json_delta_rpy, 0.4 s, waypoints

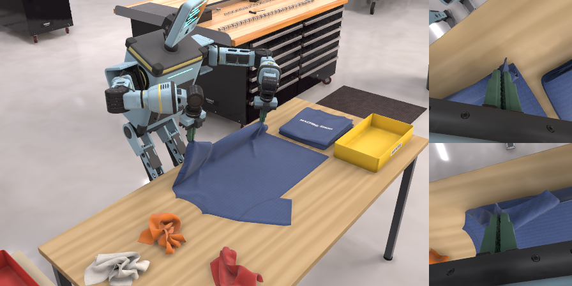R 491 -262 200, -18 0 -98, 1 100 0, 3. L 496 239 91, -17 1 -99, 70 71 -11, 3. Base. Camera 1694 -1382 1138, -59 62 -51, 73 68 -2

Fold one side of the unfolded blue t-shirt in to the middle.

{"right": {"position": {"x": -31.3, "y": -0.1, "z": 0.4}, "rotation": {"roll": 0.0, "pitch": 0.1, "yaw": 0.0}, "grip": 0.00}, "left": {"position": {"x": -31.1, "y": -0.2, "z": -0.7}, "rotation": {"roll": -0.1, "pitch": 0.2, "yaw": 0.0}, "grip": 0.00}, "base": {"forward": 29.4, "left": 0.0, "turn_left": -0.1}}
